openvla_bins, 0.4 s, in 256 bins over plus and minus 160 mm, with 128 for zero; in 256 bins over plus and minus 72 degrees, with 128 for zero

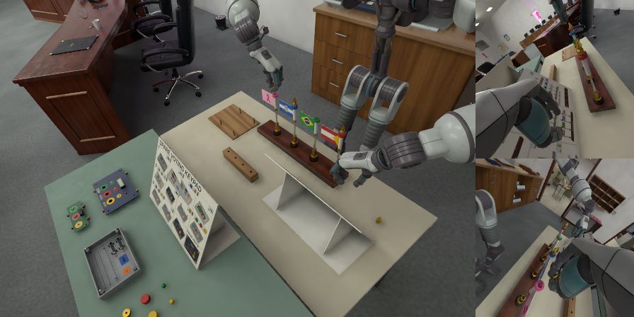R 153 -321 1210, 13 66 74, 60 54 -59, 2, tips 22 49 152, 33 71 154, 9 71 154. L 391 76 959, 13 67 73, 84 32 -44, 26, tips 22 -35 153, 34 -81 155, 9 -82 154. Base. Camera 1017, -14 -67 -73

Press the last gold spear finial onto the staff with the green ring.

128 128 128 128 128 128 0 128 128 128 128 128 128 128 128 128 184 182 139 129 132 132 54 128 128 128 128 128 128 128 128 128 128 128 128
